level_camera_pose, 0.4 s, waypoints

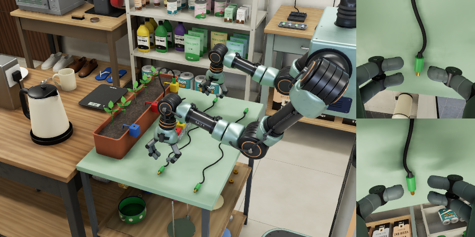R 145 961 1644, -6 98 17, -88 -13 46, 29, tips 0 -24 130, 12 22 130, -12 22 130. L -77 963 1177, -15 99 -6, 90 11 -42, 29, tips 0 23 130, 12 -23 131, -12 -22 130. Base. Camera 1827, -1 55 83, 100 2 0
R536740661494598517412487546029t500500500i500500500m500500500 L481741544485599494590511458029t500500500i500500500m500500500 B500500500

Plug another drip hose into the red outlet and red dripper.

R538742661499598521411490544029m500499500 L480742542483598487590510457029t500499500
